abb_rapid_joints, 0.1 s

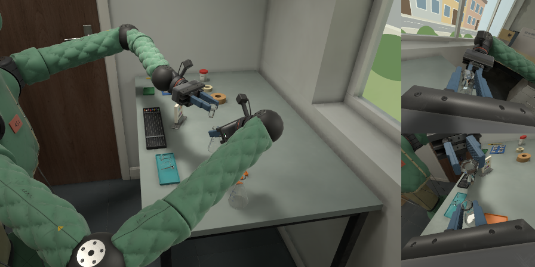R joints 80 56 -68 88 143 -91 -76, 772 -296 194, -36 79 -50, 91 41 0, 23. L joints 99 24 -93 110 21 -30 82, 769 -243 263, 54 -83 -15, -83 -56 5, 31. Torso joints 467. Camera 470 -1073 712, 26 80 -53, 96 -29 2
T_ROB_R: MoveAbsJ [80.1,56.1,-67.9,88.5,143.0,-91.4,-75.5], vmax, fine, tool0;
T_ROB_R: g_MoveTo 22.7;
T_ROB_L: MoveAbsJ [98.9,23.8,-92.7,110.2,21.4,-30.0,81.6], vmax, fine, tool0;
T_ROB_L: g_MoveTo 30.9;
Set_torso [466.8];

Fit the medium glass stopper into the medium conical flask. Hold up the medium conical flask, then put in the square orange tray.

T_ROB_R: MoveAbsJ [80.8,52.4,-68.3,84.0,142.9,-95.7,-78.0], vmax, fine, tool0;
T_ROB_R: g_MoveTo 0.0;
T_ROB_L: MoveAbsJ [91.4,21.7,-87.8,106.3,9.3,-25.9,82.6], vmax, fine, tool0;
T_ROB_L: g_MoveTo 0.3;
Set_torso [468.8];
